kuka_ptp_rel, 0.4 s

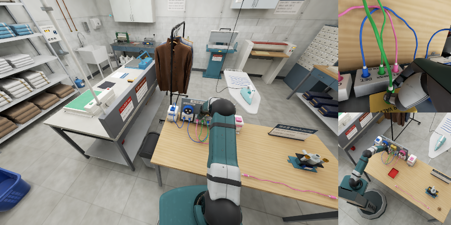R joints 14 57 79 12 -128, 737 -211 988, 60 -64 -48, 6 63 -77, 3, tips 18 34 124, 16 58 125, 7 45 63. Torso joints 769. Base. Camera 19 168 1726, 72 -5 -69, -7 -100 0

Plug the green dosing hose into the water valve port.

PTP_REL {A1 0.22, A2 1.36, A3 -3.56, A4 2.20, A5 -0.17}
GRIP(0.0)
